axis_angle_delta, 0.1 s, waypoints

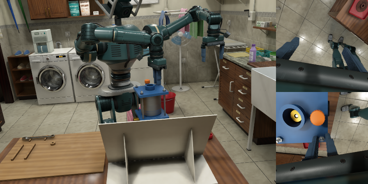R 433 36 1106, 0 0 -100, -100 0 0, 19. L 395 406 1168, 0 0 -100, 0 -100 0, 110. Base. Camera 1474 -508 1463, -87 37 -33, 41 91 -6

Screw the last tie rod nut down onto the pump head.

right position: 0.0 0.0 0.0; rotation: 0.00 0.00 1.00 39.8
left position: 0.0 0.0 0.0
base: 0.0 0.0 0.0
